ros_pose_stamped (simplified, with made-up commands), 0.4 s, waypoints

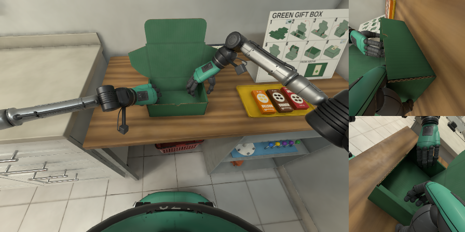R 548 -120 53, 1 -9 -100, -11 99 -9, 54, tips 16 17 124, 21 81 125, 4 89 125, -13 87 122, -28 88 109. L 527 109 34, 66 11 -74, -18 98 -1, 15, tips 13 -36 123, 21 -64 125, 4 -66 124, -12 -69 122, -27 -69 109. Base. Head 0 49. Camera 124 0 480, 57 0 -82, 0 -100 0
right_pose: {position: {x: 0.5475, y: -0.1199, z: 0.0532}, orientation: {x: -0.058, y: 0.997, z: -0.044, w: 0.003}}
right_gripper: {position: 0.0535}
right_thumb: {thumb_x: 0.0155, thumb_y: 0.0168, thumb_z: 0.1240}
right_index: {index_x: 0.0209, index_y: 0.0813, index_z: 0.1252}
right_middle: {middle_x: 0.0040, middle_y: 0.0893, middle_z: 0.1251}
right_ring: {ring_x: -0.0128, ring_y: 0.0871, ring_z: 0.1217}
right_little: {little_x: -0.0278, little_y: 0.0884, little_z: 0.1090}
left_pose: {position: {x: 0.5272, y: 0.1089, z: 0.0336}, orientation: {x: -0.086, y: 0.929, z: 0.028, w: 0.358}}
left_gripper: {position: 0.0147}
left_thumb: {thumb_x: 0.0126, thumb_y: -0.0356, thumb_z: 0.1228}
left_index: {index_x: 0.0209, index_y: -0.0643, index_z: 0.1246}
left_middle: {middle_x: 0.0036, middle_y: -0.0663, middle_z: 0.1244}
left_ring: {ring_x: -0.0123, ring_y: -0.0690, ring_z: 0.1217}
left_little: {little_x: -0.0274, little_y: -0.0694, little_z: 0.1094}
base: {forward: 0.0000, left: 0.0000, turn_left: 0.000}
head: {pan: -0.001, tilt: 0.850}

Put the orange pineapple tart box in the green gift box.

right_pose: {position: {x: 0.5343, y: -0.1256, z: 0.1093}, orientation: {x: -0.058, y: 0.997, z: -0.045, w: 0.003}}
right_gripper: {position: 0.0631}
right_thumb: {thumb_x: 0.0149, thumb_y: 0.0074, thumb_z: 0.1242}
right_index: {index_x: 0.0211, index_y: 0.0855, index_z: 0.1251}
right_middle: {middle_x: 0.0040, middle_y: 0.0857, middle_z: 0.1251}
right_ring: {ring_x: -0.0129, ring_y: 0.0869, ring_z: 0.1217}
left_pose: {position: {x: 0.5146, y: 0.1119, z: 0.0990}, orientation: {x: -0.100, y: 0.929, z: 0.029, w: 0.356}}
left_gripper: {position: 0.0273}
left_thumb: {thumb_x: 0.0149, thumb_y: -0.0256, thumb_z: 0.1241}
left_index: {index_x: 0.0209, index_y: -0.0686, index_z: 0.1257}
left_middle: {middle_x: 0.0036, middle_y: -0.0683, middle_z: 0.1253}
left_ring: {ring_x: -0.0123, ring_y: -0.0702, ring_z: 0.1217}
left_little: {little_x: -0.0274, little_y: -0.0711, little_z: 0.1093}
